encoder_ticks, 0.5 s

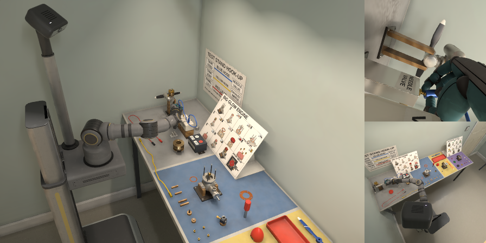R joints 25 85 64 77 -118 -21 -31, 642 284 99, 85 41 -33, -34 91 25, 0, tips 3 34 87, 16 45 91, 5 38 52. Torso joints 575. Base. Camera -25 -1198 1108, 34 75 -57, 92 -40 2
2337,3012,2779,2927,707,1805,1700,0,3,34,87,16,45,91,5,38,52,575,0,0,2048

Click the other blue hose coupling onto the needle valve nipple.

2345,2968,2781,2959,719,1826,1722,0,15,40,84,18,35,84,5,38,52,574,0,0,2048
